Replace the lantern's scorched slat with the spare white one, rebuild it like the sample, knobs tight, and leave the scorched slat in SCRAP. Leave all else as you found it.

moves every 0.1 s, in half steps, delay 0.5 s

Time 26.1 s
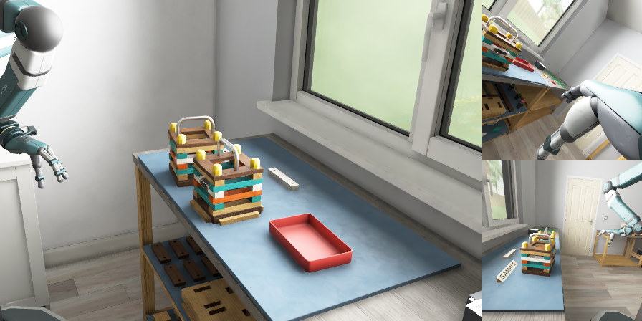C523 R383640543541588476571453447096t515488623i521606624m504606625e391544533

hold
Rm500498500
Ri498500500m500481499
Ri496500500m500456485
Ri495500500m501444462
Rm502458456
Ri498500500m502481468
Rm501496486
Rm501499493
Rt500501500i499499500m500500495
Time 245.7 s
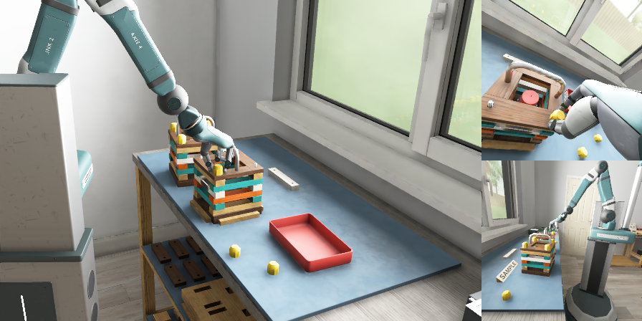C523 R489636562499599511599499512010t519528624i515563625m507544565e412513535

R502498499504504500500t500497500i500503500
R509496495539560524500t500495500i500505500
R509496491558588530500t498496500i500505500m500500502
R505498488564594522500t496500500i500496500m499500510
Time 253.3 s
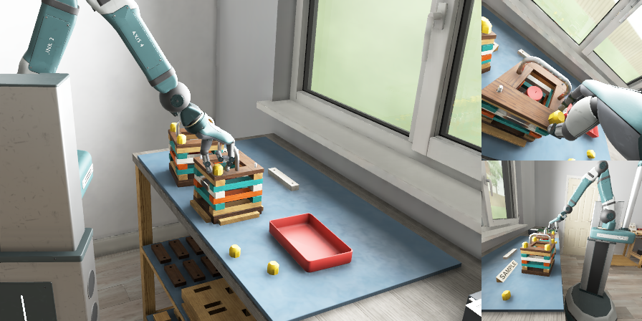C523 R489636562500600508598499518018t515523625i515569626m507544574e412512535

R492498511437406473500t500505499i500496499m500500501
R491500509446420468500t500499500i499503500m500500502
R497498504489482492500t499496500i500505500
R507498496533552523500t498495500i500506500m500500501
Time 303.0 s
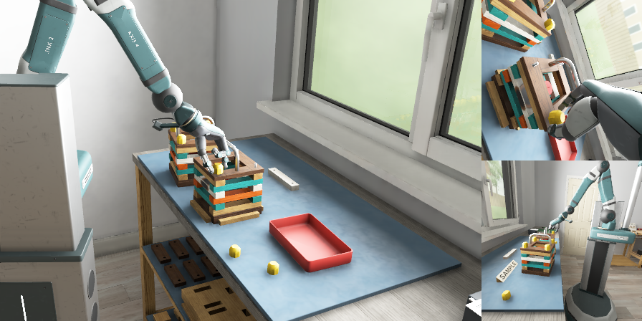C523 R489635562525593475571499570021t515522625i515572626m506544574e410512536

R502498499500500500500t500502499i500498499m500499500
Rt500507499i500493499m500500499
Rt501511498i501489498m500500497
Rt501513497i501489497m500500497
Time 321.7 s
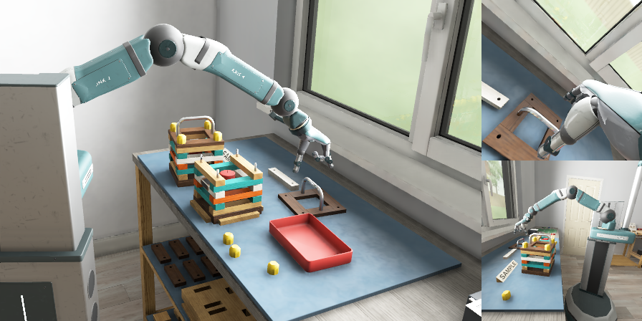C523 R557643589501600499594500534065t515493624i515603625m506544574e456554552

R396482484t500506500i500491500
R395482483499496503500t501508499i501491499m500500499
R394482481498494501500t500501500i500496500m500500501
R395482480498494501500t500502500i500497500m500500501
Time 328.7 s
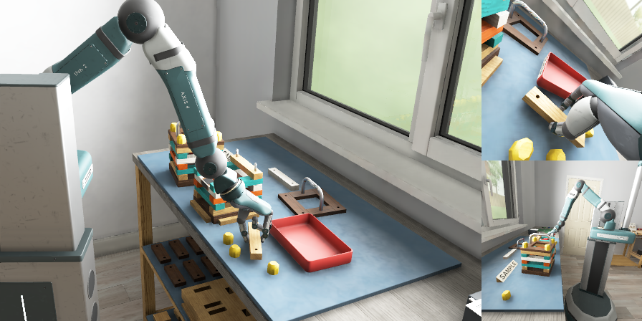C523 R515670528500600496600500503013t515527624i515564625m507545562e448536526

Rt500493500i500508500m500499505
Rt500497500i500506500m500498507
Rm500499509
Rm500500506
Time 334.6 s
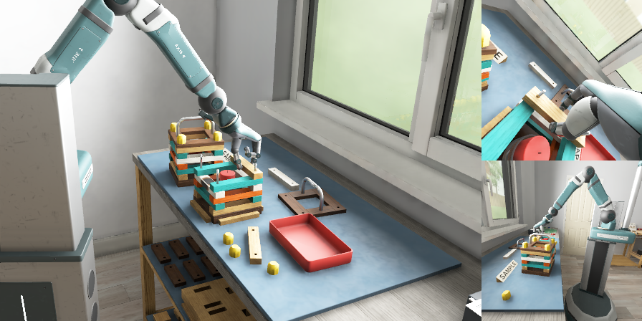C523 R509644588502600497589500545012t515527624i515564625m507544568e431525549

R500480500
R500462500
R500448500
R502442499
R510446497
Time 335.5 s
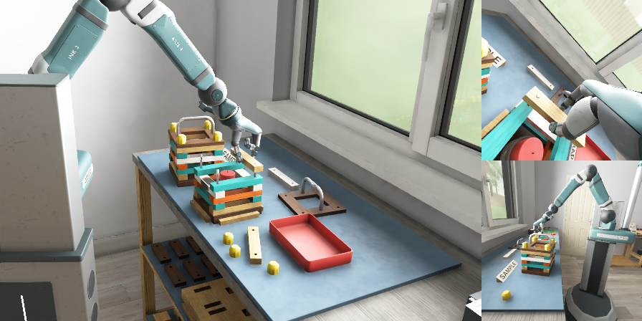C523 R509637588502600498589500545013t515527624i515564625m507545563e427522547

R596534463500512500500
R593532458500512500500
R593534454500512500500
R592534452501512497500
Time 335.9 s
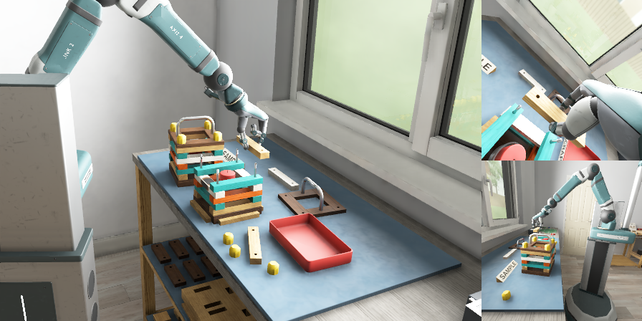C523 R515628586502600498590500543013t515527624i515564625m507545563e426521545

R590532448501512497500
R588530445501512497500
R586532441499512498500
R584532438499512498500
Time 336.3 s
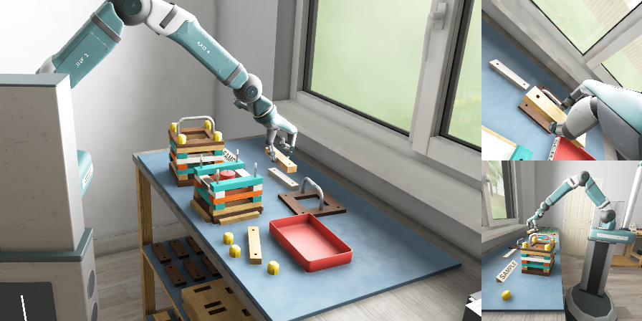C523 R535635579500600497594501534013t515527624i515564625m507545563e441531545

R582532437499512498500
R577538437501512497500
R569548439501510497500
R548570455499506498500
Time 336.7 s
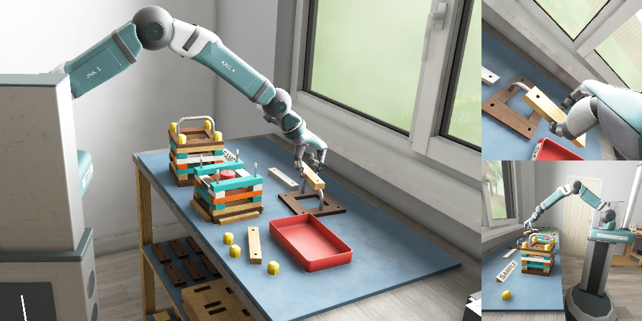C523 R555642569500600497597500526013t515527624i515564625m507545563e453545543

R528586476499504498500
R510580490
R503562496
R499542498
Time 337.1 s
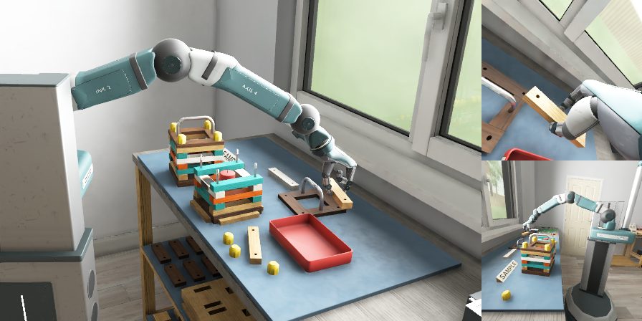C523 R572649556500600497599500517013t515527624i515564625m507545563e464562538

R500528500t501512497i502489497
R500514500500500500500t500504499i500496499
Rt500499500i500501500
Rt500497500i500503500
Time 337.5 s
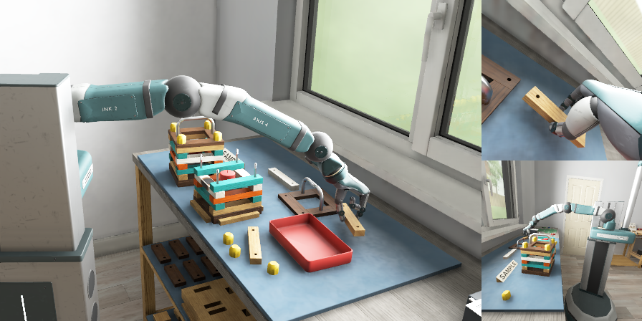C523 R579666550500600497599500514013t515527624i515564625m507545563e469581536

Rt500495500i500505500
Rt500494500i500508500m500499505
Rt500497500i500506500m500498507
Ri500503500m500498508
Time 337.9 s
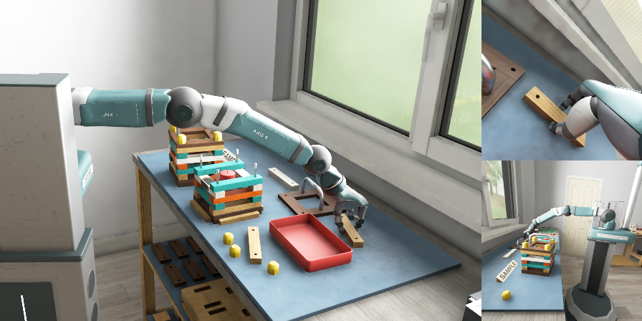C523 R579672550501600497599500514013t515526624i515565625m507545563e469587536

Rm499500506
hold
Rm500501502
hold
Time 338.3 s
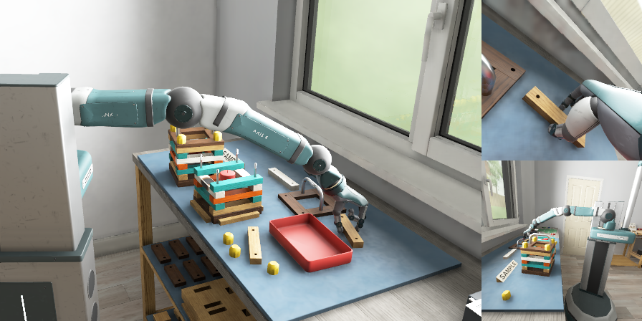C523 R579672550501600497599500514021t515522624i515570625m507545564e469587536

Rm500500501
hold
hold
R500478500
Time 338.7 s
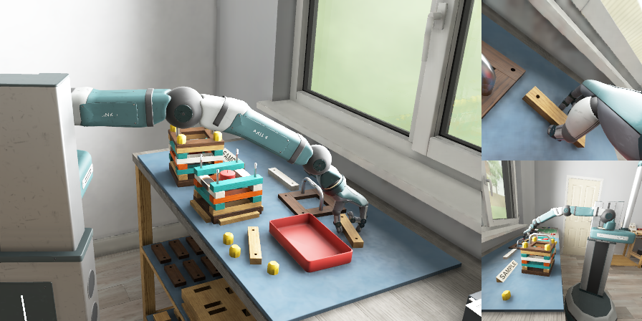C523 R579672550501600497599500514023t515521624i515573625m506543573e469587536

R499454503
R493440513495492496500
R485440527490482494500
R482448537485476490500
R477460542484472488500
R477466545483470486500
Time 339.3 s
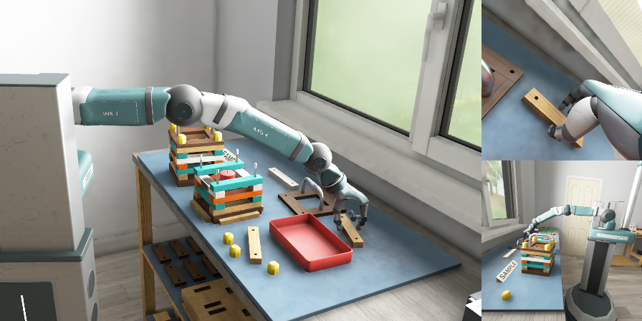C523 R580669550501600497599500514023t515521624i515573625m506543574e469585536

R477466545483470486500
R475468546483472486500
R474468544483472486500
R472468545482472487500
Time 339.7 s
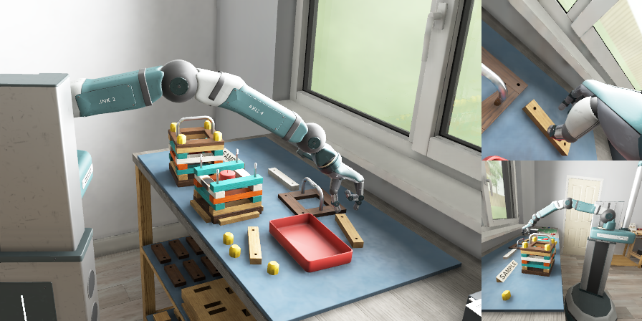C523 R577657555508599490596495528023t515521624i515573625m506543574e467572538

R471468543482472487500
R471468543482472485500
R472468540482474485500
R470468541482474485500
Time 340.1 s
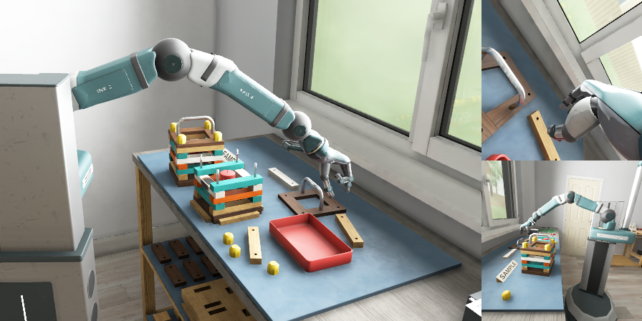C523 R572650564522596480587490549023t515521624i515573625m506543574e462560542

R470468541481474483500
R470468541481474483500
R471468539481474483500
R474470535482478485500
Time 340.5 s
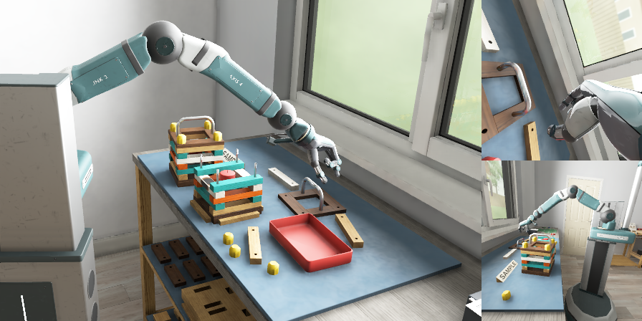C523 R566643573537589474573489567023t515521624i515573625m506543574e457551546

R477476529486482487500
R486486519491488491500
hold
R500498500
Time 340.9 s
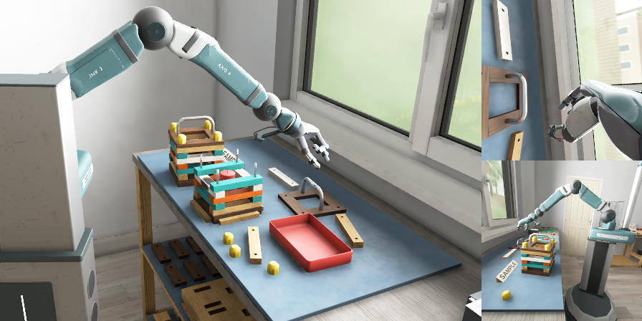C523 R561635582554579471557491581023t515521624i515573625m506543574e451544549

hold
hold
B496500503
B490500509
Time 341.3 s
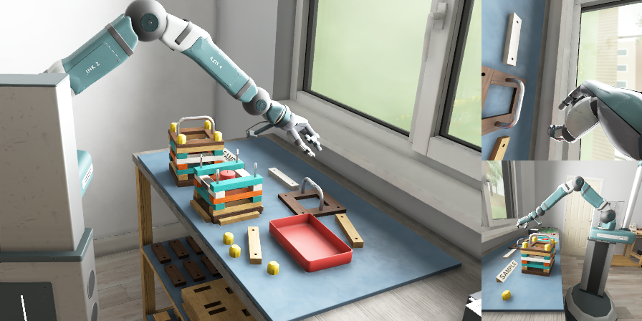C523 R557631587563571471547495588023t515521624i515573625m506543574e447539551

B483500516
B476499523
R498500501 B468499529
B461499534
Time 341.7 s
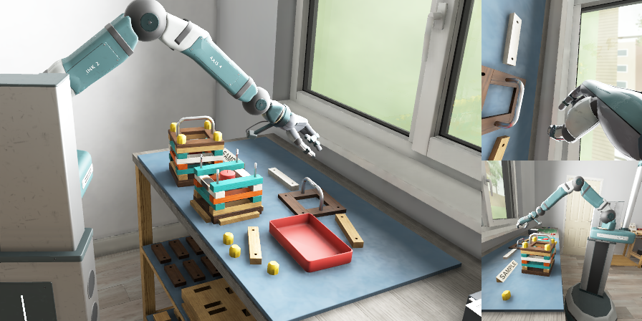C523 R557631587563572471547495588023t515521624i515573625m506543574e447539551

B456499539
R500500500 B451498546
B446497551
R500500500 B441497554
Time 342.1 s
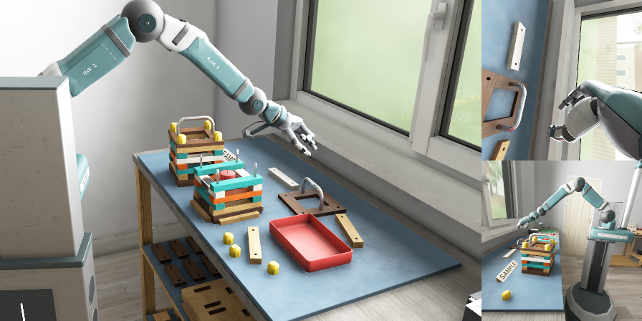C523 R553631589565572474542495591023t515521624i515573625m506543574e445539547

B437497556
R500500500 B433496560
B431496564
B429496565
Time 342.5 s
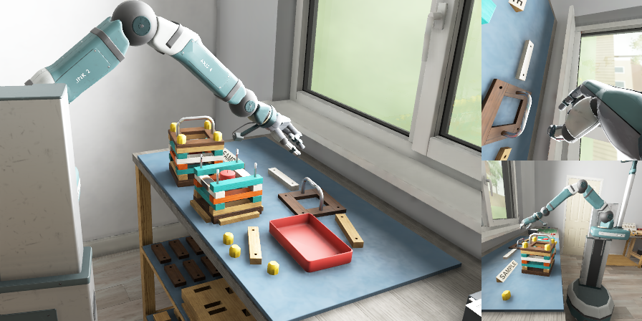C523 R544631590568572483530495595023t515521624i515573625m506543574e443539535

B428495566
B427495567
B428495565
B429496563
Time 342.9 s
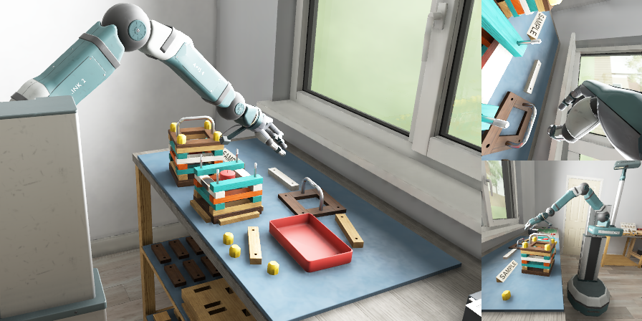C523 R532631589570572495512495599023t515521624i515573625m506543574e442539518

B431496563
B433496561
B436496559
B440496554
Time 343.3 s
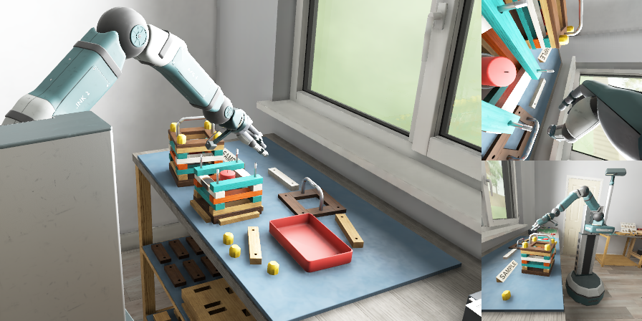C523 R519631586569572509492495600023t515521624i515573625m506543574e445539498

B445497550
B450497545
B455497540
R500500500 B461498535
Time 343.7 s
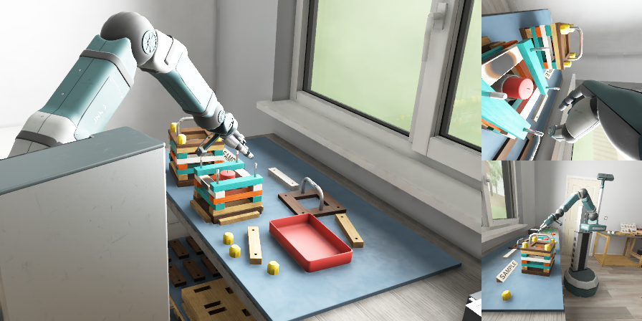C523 R507631580566572522473495596023t515521624i515573625m506543574e451539480

B467498527
B474499521
B481499514
R503500501 B489499508
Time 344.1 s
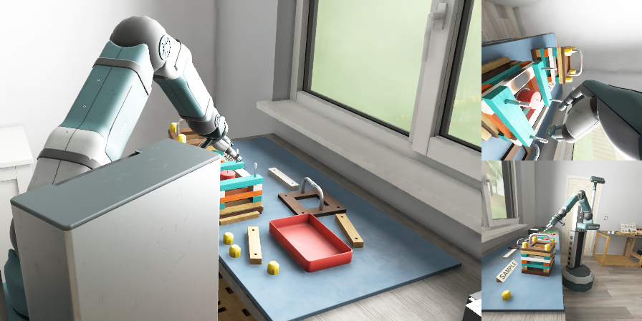C523 R498631575562572532459495591023t515521624i515573625m506543574e459539467

hold
hold
hold
hold
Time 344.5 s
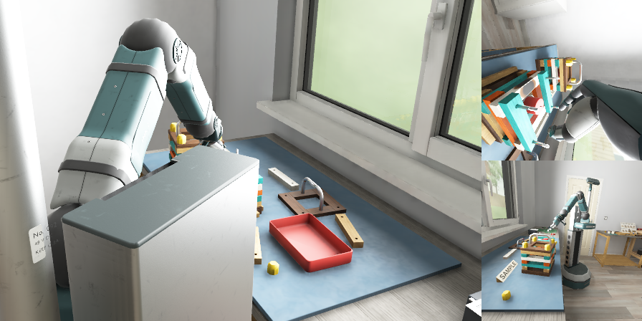C523 R495631571559572537452495587023t515521624i515573625m506543574e464539459

hold
hold
hold
hold
